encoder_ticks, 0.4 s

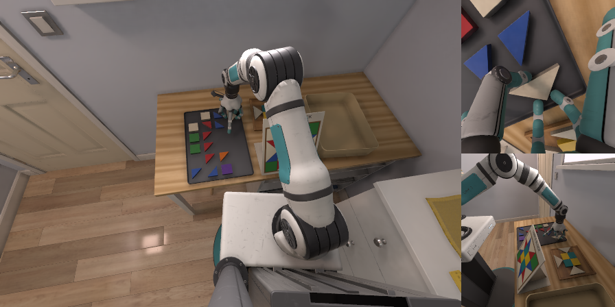R joints -20 54 81 0 45 94, 649 210 24, 0 0 -100, 26 -97 0, 43, tips 0 -30 147, 113 -37 129, 18 24 147, -17 24 147, -113 -37 129. Torso joints 672. Base. Camera 7 191 818, 46 2 -89, 4 -100 0
1826,2664,2964,2050,2564,3123,43,0,-30,147,113,-37,129,18,24,147,-17,24,147,-113,-37,129,672,0,0,2048

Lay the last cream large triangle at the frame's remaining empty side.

1826,2667,2964,2050,2560,3122,23,0,-25,146,114,-37,128,14,19,147,-12,18,146,-114,-37,129,672,0,0,2048
